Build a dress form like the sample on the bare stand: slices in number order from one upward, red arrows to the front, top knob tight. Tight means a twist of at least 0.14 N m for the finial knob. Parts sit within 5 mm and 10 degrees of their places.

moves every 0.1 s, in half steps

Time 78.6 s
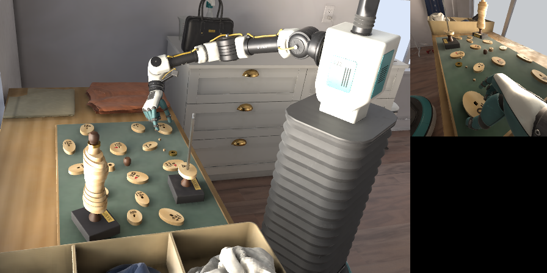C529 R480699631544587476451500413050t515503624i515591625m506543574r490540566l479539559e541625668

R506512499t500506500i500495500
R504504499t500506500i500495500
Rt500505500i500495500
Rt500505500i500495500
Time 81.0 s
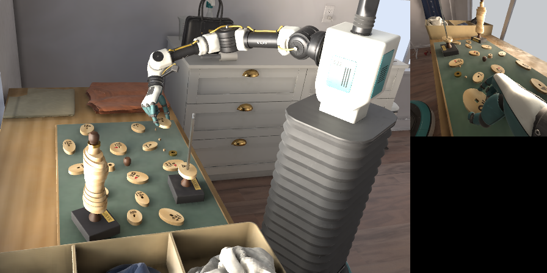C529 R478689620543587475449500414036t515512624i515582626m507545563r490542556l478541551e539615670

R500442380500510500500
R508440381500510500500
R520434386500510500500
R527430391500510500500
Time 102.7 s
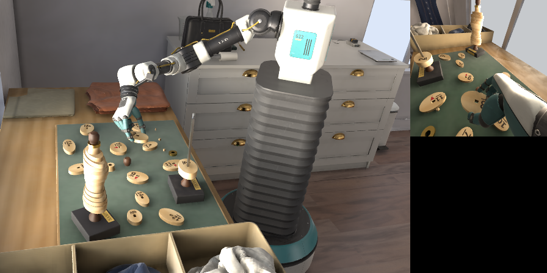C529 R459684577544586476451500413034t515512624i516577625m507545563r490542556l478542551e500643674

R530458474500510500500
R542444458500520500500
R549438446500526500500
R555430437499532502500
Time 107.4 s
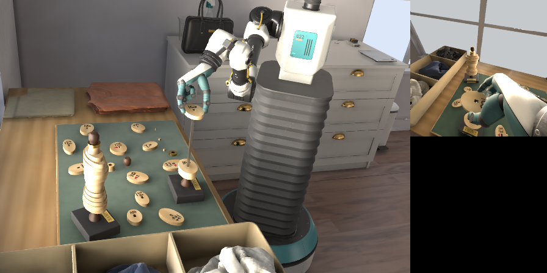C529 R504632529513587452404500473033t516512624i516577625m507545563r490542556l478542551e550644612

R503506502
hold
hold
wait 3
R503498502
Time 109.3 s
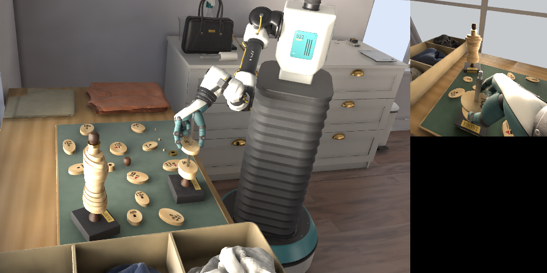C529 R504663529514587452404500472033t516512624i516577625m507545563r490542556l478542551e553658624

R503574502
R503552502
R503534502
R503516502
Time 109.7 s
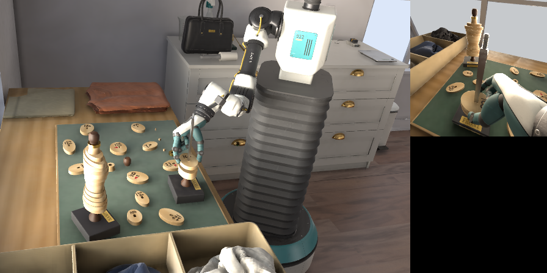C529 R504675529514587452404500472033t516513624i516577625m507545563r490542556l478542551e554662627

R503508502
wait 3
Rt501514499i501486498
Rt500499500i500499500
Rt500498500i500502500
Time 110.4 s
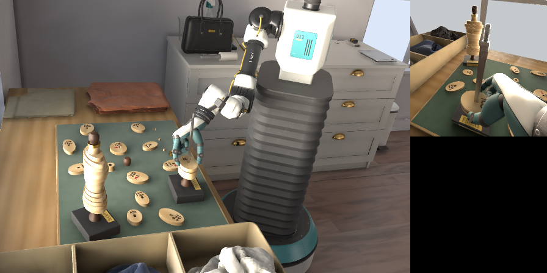C529 R504676529514587452404500472035t516512625i516578626m507545563r490542556l478542551e554662628

Rt500496500i500504500
Rt500491500i500510500m500499503r500499502l500499501
R501494505t500485499i500519499m500500506r501497503l501497503
R490480529500502500500t499489500i499515500m500498507r500499506l500499504
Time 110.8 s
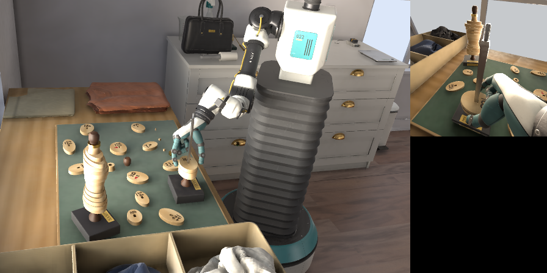C529 R504676529514587452404500472049t516503625i516589626m507544566r490541558l478541552e554662628

R475468557500504500500i499507500m500500506r500499504l500499503
R457466586500508500500m500500505r500500503l501499506
R443476601500510500500r500500502
R432492604500512500500m500500503r500500502
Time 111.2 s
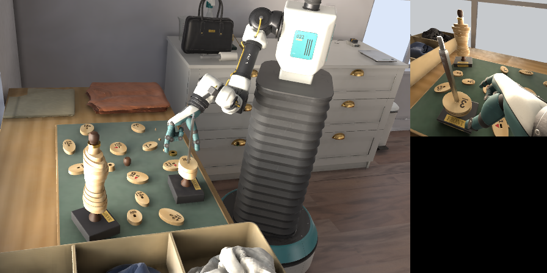C529 R497672543512587451403500476058t515497625i515596626m507544573r490540562l479539558e547667638

R425504600502512501500r500500502
R421514592503512499500r500500502
R414516588502512501500r500500502
R410518583500512500500r500500502
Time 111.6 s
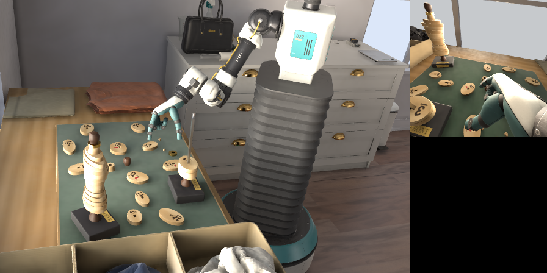C529 R481674562508587451401500484058t515497625i515596626m507543574r490540565l479539559e531668657

R406520581500512500500
R405520576500512500500
R402522572500512500500
R401522571500512500500
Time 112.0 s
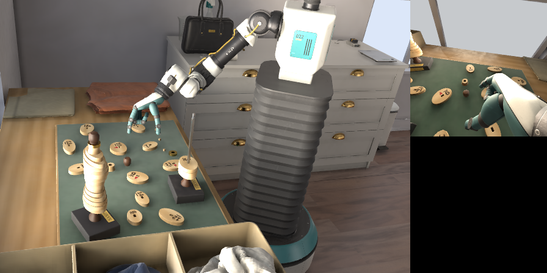C529 R465678576504587451400500491058t515497625i515596626m507543574r490540566l479539559e514660677

R401522571500512500500
R400522572500512500500
R401520571500512500500
R402518572499512502500
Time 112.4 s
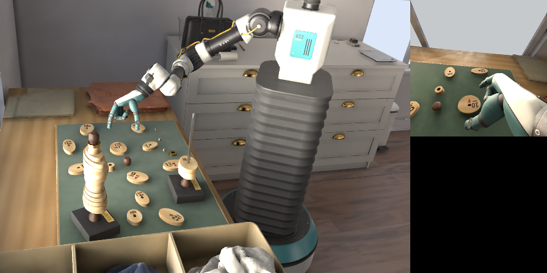C529 R445683590501587450400501499058t515497625i515596626m507543574r490540566l479539559e502645691

R401516573501512503500
R403514574502512501500
R403512574500512500500
R406514574499512502500
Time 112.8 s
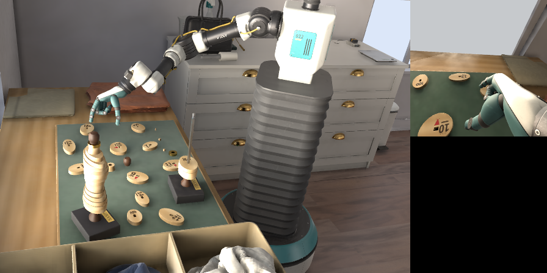C529 R426687605497587451400500507058t515497625i515596626m507543574r490540566l479539559e497634696

R412516571499512502500
R432520554500510500500
R454520537
R481514519
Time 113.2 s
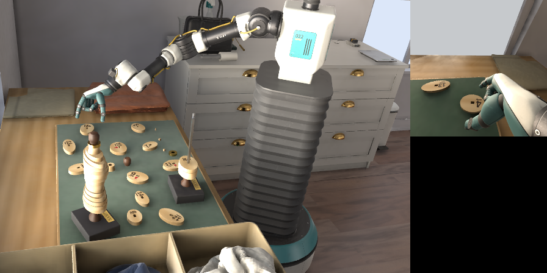C529 R409692619494587450401501514058t515497625i515596626m507543574r490540566l479539559e497635694

R496504507
hold
R503496502
hold
hold
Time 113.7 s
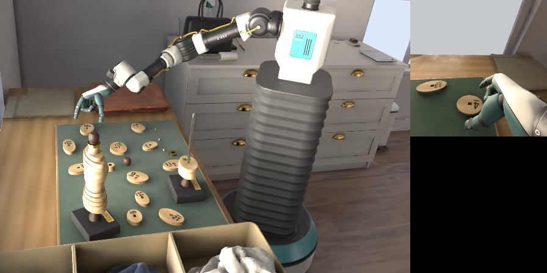C529 R408693620493587451401500514058t515497625i515596626m507543574r490540566l479539559e497636693

hold
R503504490t500504500i500496500
R501516482
R500526477t500504500
R501528479t500504500i500497500
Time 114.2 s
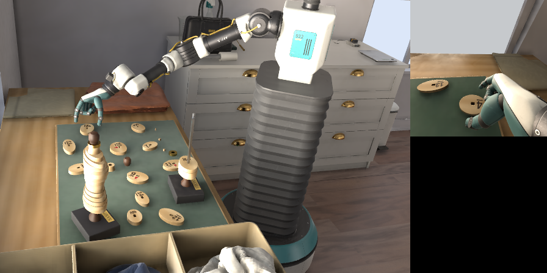C529 R407696617494587451401501514052t515501625i515592626m507543574r490540566l479539559e499642688

R503524488t500504500i500496500
R505518496499498502500
R504510500t500504500i500497500
R503504502i500497500
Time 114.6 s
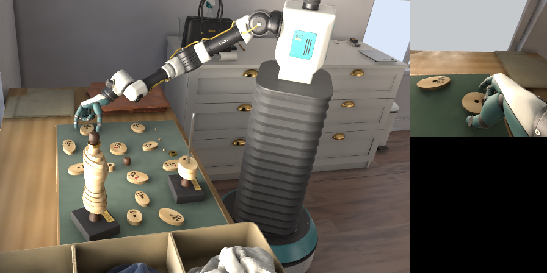C529 R407700615494587450401500513047t515504625i515589626m507543574r490540566l479539559e501645683

Rt500503500i500496500
Rt500503500
Rt500503500i500496500
Rt500503500i500496500
Rt500503500i500496500
Rt500503500i500496500
Rt500503500i500496500
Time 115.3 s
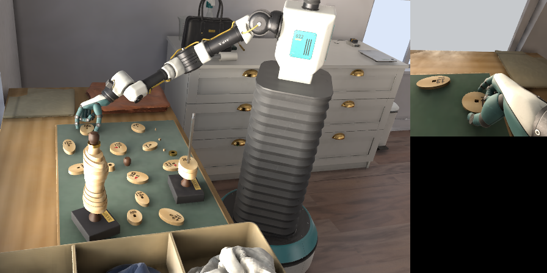C529 R407701615493586450401500513036t515511625i515581626m507543574r490540566l479539559e502646682

Rt500503500i500496500
Rt500503500i500495500
Rt500503500i500495500
Rt500504500i500495500
hold
Rt501514498i502486497m500500497r500501498l500501498
Rt502523496i503476495r500500497l500500497
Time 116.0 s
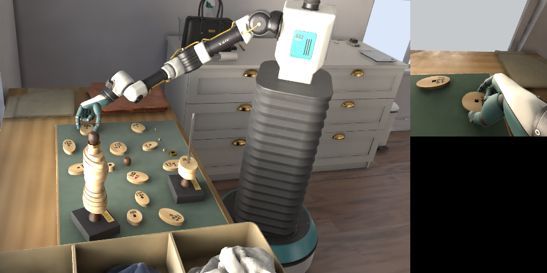C529 R407701615493586450401500513031t515514625i515577625m507543573r490540565l479539558e502646683

Rt502526495i503474494m500500497l501500497
Rt501528494i502474494m500500497r500500497l501500497
Rm500500497r500500497
R505486499t502528494m500500497l500500498
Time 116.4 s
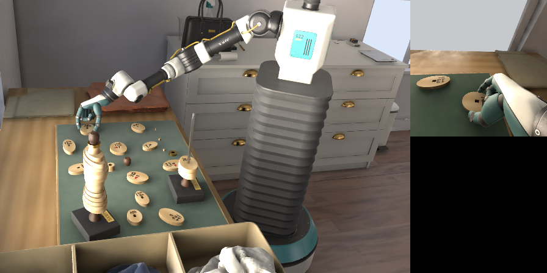C529 R407701615493586450401500513030t515515625i515576625m507544570r490540562l479539555e502646683

R509470496m500500497r500500497l500500498
R527452483
R553438467500498500500t502527494i504474493m500500497r500501497l500501498
R579434447500496500500
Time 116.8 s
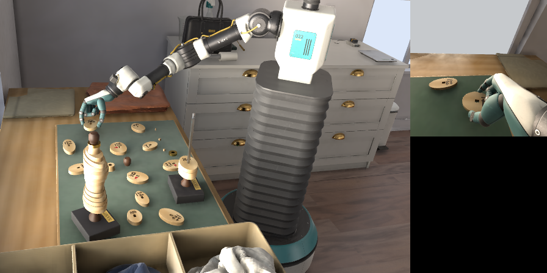C529 R414692610494587450401500512030t515515625i515576625m507544566r490540558l479540553e500642688

R595434436500494500500m500500497l500501498
R602440429500494500500m500501498r500501498l500501499
R606442426500494500500
R604444425500494500500
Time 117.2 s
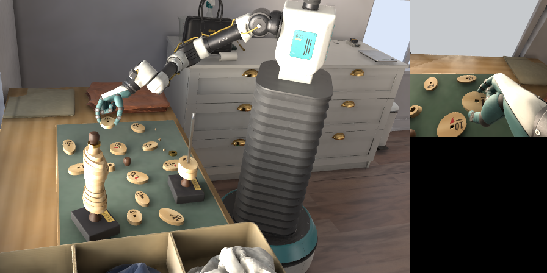C529 R430683598495587450400499509030t515515625i515576625m507544564r490541557l478541551e500642690

R604442425501492498500m500501499r499502499l500501499
R606442426
R604442425500494500500
R606444426500494500500
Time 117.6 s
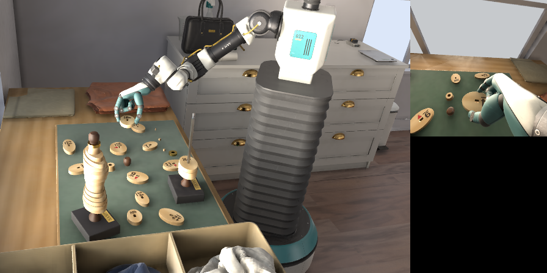C529 R452671581497587450400500505031t515515625i515576625m507545563r490543556l478542551e507653678

R605444424500492500500
R603444427500494500500
R603446427498494499500
R592452437
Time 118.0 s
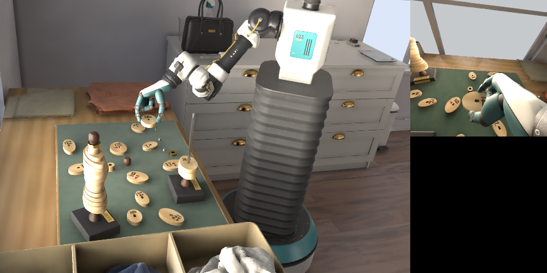C529 R472661566500587450400500501031t515515625i515576625m507545563r490543556l478542551e522662655

R575460450500496500500
R547474470
R522486487
R505496499
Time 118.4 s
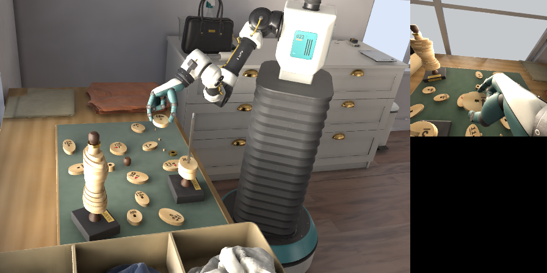C529 R480657560500587450400500500031t515515625i515576625m507545563r490543556l478542551e532663643

hold
hold
R504494500
R504484500e496488502
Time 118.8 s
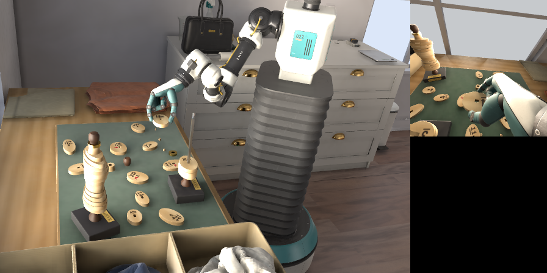C529 R480657560500587450400500500031t515515625i515576625m507545563r490543556l478542551e532663643

R503466502e498470503
R501448503e498452503
R502438504e499444502
R503440502e500444500
